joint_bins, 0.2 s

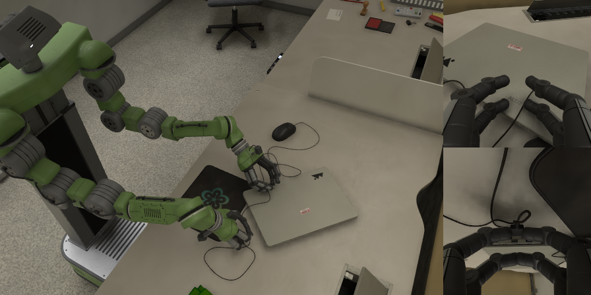R joints -8 41 43 27 54 -99 -97, 753 -6 34, 40 46 -80, -75 67 1, 10, tips 20 -13 131, 18 13 131, -18 4 132, -18 -5 131. L joints 5 2 81 29 39 -68 87, 755 189 50, 81 -21 -55, -25 -97 0, 20, tips 18 18 146, 18 -18 147, -18 -19 146, -18 18 146. Torso joints 524. Camera 1016 -528 1075, -36 57 -74, 87 48 -5

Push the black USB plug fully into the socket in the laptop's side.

125 145 108 121 121 143 121 0 128 128 128 128 128 128 128 128 128 128 128 128 128 128 126 128 127 131 127 42 128 128 128 128 128 128 128 128 128 128 128 128 128
